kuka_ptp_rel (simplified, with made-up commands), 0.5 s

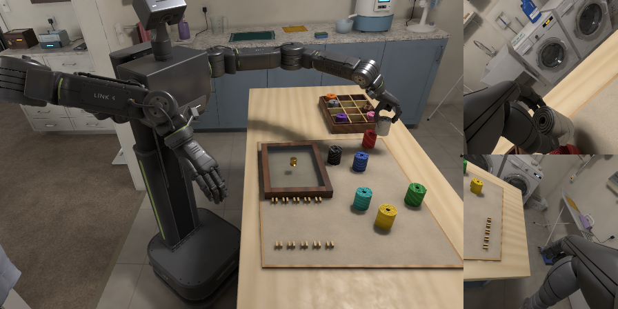R joints -23 128 28 118 91 -49 55, 503 -265 270, 0 0 -100, 100 0 0, 81, tips 13 -10 103, 18 89 104, 3 90 105, -11 90 102, -24 88 86. L joints 90 51 -91 58 63 -62 50, 666 473 149, 0 1 -100, -81 -59 -1, 44, tips 12 -10 105, 20 -66 105, 5 -66 106, -9 -35 47, -18 -35 43. Torso joints 733. Base. Camera 903 -594 723, -56 58 -59, 75 66 -7

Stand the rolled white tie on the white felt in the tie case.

R: PTP_REL {A1 -0.08, A2 0.02, A3 0.01, A4 -0.07, A5 0.01, A6 0.04, A7 -0.04}
L: PTP_REL {A1 -1.01, A2 15.51, A3 1.73, A4 9.41, A5 -1.06, A6 -1.24, A7 0.86}
L: GRIP(28.9)
